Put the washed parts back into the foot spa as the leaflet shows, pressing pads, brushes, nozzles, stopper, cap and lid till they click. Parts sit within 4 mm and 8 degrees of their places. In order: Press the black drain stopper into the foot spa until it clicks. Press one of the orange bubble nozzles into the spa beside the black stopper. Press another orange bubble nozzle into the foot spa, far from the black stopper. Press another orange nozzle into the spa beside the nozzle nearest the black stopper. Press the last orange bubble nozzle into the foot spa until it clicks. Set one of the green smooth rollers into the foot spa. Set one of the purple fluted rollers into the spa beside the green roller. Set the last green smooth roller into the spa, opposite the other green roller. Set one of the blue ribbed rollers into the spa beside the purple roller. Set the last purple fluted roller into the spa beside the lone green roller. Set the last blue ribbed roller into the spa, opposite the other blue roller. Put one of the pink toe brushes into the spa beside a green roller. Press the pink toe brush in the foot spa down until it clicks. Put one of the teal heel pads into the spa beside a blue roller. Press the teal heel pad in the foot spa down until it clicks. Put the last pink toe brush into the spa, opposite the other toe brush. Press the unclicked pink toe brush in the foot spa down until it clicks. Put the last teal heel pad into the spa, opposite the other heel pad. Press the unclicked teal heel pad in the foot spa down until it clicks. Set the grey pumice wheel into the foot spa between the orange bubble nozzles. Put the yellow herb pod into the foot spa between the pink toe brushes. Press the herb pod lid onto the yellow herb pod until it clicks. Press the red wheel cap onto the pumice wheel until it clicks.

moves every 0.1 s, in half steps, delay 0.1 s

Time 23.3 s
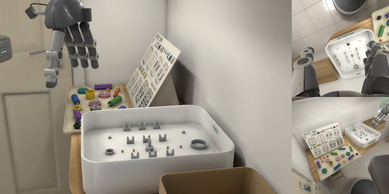C520 R452564468500600500527500596152t500408676i530590678m500590678r470590678e385443518

hold
Ri500503499r500503499
Ri500513494r500513494
Ri500520490r500520490
Ri500528482r500528482
Ri500522485r500522485
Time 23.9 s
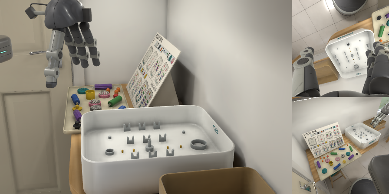C520 R452564468500600500527500596152t500408676i530605671m500590678r470605671e385443518

Ri500515489r500515489
Ri500507494r500507494
hold
Ri500501499r500501499
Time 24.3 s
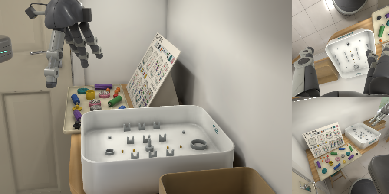C520 R452564468500600500527500596152t500407676i530623659m500590678r470623659e385443518

R500504500
R500514500i500503497r500503497e500516500
R500530500i500504496r500504496e498532501
R500542500e500542500
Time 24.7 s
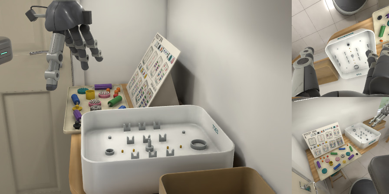C520 R452566468500600500527500596152t500407676i530621660m500590678r470621660e385444518

R500550500i500503497r500503497e503544498
R500552500e504544499
R500544500e502542499
R500538500i500503497r500503497e498540501
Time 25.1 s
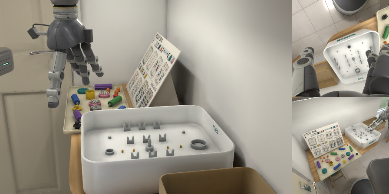C520 R452578468500600500527500596152t500407676i530620661m500590678r470620661e386456518

R498540501e498540501
R500542500i500503497r500503497e500540500
R500540500i500503497r500503497e500540500
R500538500i500503497r500503497e500540500
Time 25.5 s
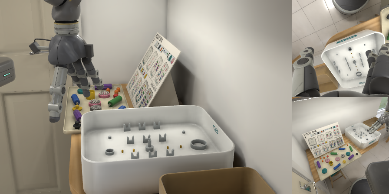C520 R452588468500600500527500596152t500407676i530618662m500590678r470618662e386465518

R500536500i500503497r500503497e498540501
R500530500i500503497r500503497e494538502
R500516500e493524500
Ri500505496r500505496e496508501
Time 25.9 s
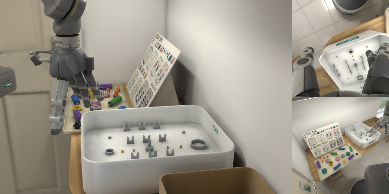C520 R452594468500600500527500596152t500407676i530616664m500590678r470616664e385472518

hold
hold
Ri500505496r500505496
Ri500504496r500504496
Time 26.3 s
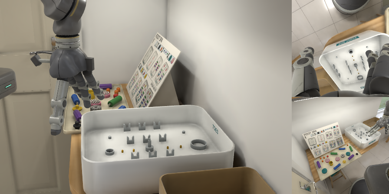C520 R452594468500600500527500596152t500407676i530621661m500590678r470621661e385473518

B500500495
Ri500504496r500504496 B500500482
R499500498i500503497r500503497 B500500465
R498500497 B500500450
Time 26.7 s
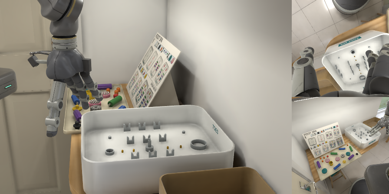C520 R450594464500600500531500595152t500407676i530621661m500590678r470621661e385473517

R498500497 B500500440
Ri500503497r500503497 B500500435
B500500436
Ri500503497r500503497 B500500443
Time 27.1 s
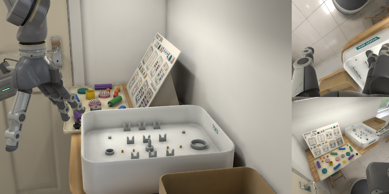C520 R433594441500600500550500587152t500407676i530619662m500590678r470619662e380473506

Ri500503497r500503497 B500500454
Ri500503497r500503497 B500500468
R501500502i500503497r500503497 B500500485
R502500503i500503497r500503497 B507500497
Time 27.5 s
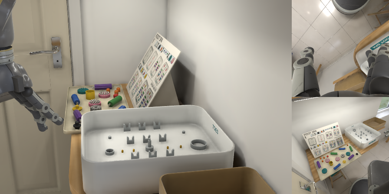C520 R423594431500600500558500581152t500407676i530617663m500590678r470617664e378473502

Ri500504496r500504496 B521500502
B534500501
Ri500506495r500506495 B536500501
B527500500
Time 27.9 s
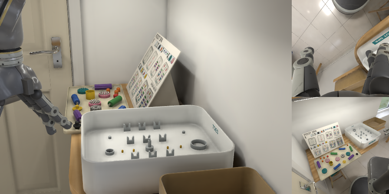C520 R434594424500600500558500581152t500407676i530616665m500590678r470616665e387473495

hold
Ri500505496r500505496
Ri500505496r500505496
Ri500505496r500505496
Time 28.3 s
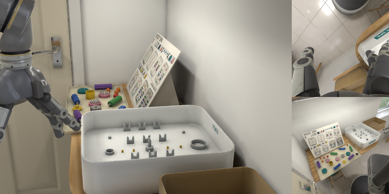C520 R435593423500600500558500581152t500407676i530620661m500590678r470620661e390473493

Ri500504496r500504496
Ri500503497r500503497
hold
hold
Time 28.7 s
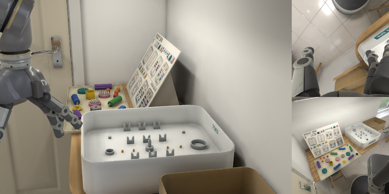C520 R435594423500600500558500581152t500407676i530624658m500590678r470624658e390473493

R501500502t500501500m500499500
R499500510t500509500m500491500
R499502520t500512500m500488500
R499504532t500511500m500489500
R499504539t500509499m500490499
